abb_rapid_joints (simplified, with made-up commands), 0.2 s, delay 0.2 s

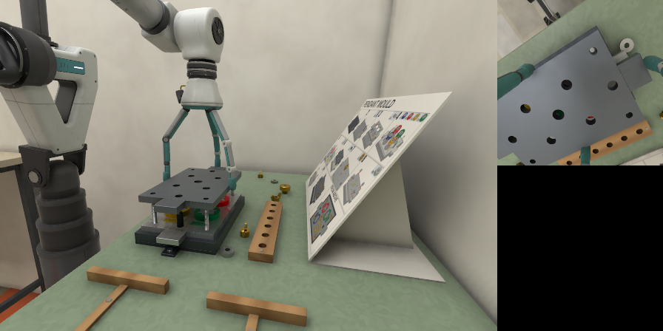R joints 122 36 -111 124 105 -76 54, 498 -88 910, -1 -2 -100, 88 48 -2, 158, tips 0 -74 204, 83 48 197, -70 50 202. Torso joints 270. Base. Camera 700 -579 1066, -19 95 -24, 98 20 2
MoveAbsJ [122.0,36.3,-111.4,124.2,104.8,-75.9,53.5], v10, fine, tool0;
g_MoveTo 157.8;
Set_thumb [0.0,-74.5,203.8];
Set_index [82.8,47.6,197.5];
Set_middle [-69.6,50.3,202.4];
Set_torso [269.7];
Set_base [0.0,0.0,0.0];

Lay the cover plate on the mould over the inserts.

MoveAbsJ [121.6,35.7,-112.0,124.3,103.9,-75.6,54.1], v20, fine, tool0;
g_MoveTo 142.9;
Set_thumb [0.0,-48.0,206.1];
Set_index [75.0,41.4,200.2];
Set_middle [-46.5,24.3,207.3];
